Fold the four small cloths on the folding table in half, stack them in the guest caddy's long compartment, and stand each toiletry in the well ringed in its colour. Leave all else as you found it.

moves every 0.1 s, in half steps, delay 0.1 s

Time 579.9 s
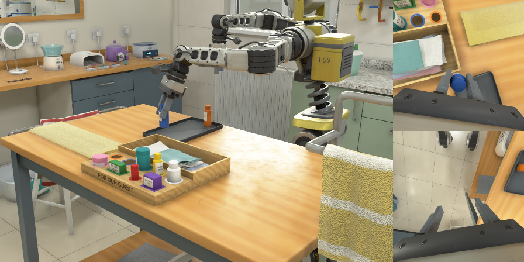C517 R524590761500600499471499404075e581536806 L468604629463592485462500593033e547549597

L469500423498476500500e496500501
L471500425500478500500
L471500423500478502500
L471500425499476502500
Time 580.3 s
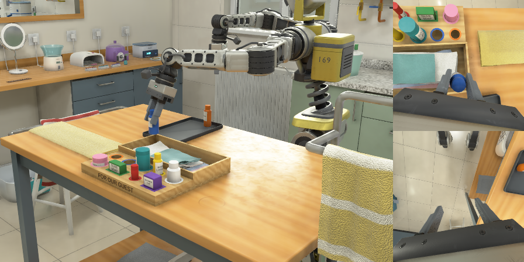C517 R524590761500600499471499404075e581536806 L461604611467592479446500584033e547550597

L472500427498476500500
L470500429500480500500
L471500431500482500500
L473500432
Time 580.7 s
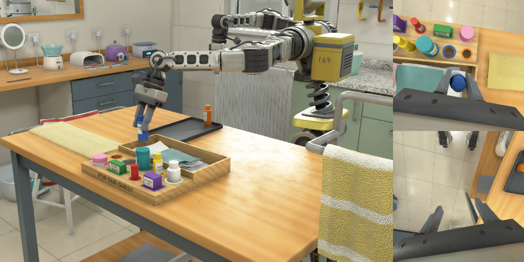C517 R524590761500600499471499404075e581536806 L454604595470592474433500574033e542549599

L474500434
L475504438
L476512444
L482530461
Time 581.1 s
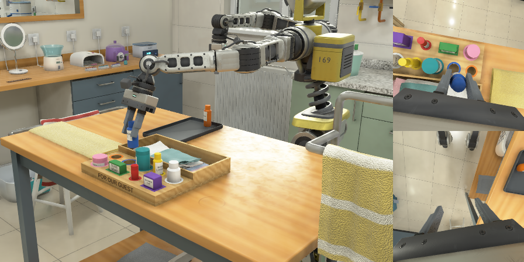C517 R524590761500600500471499404075e581536806 L448605581471592473431500572033e536549602

L490544478
L498536490
L500518498
L500506500
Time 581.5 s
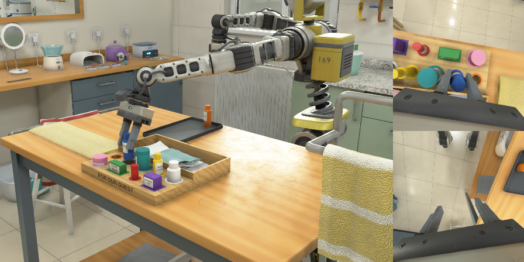C517 R524590761500600500471499404075e581536806 L446613576471592473431500572033e532549605

hold
hold
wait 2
L500504502
L502506501
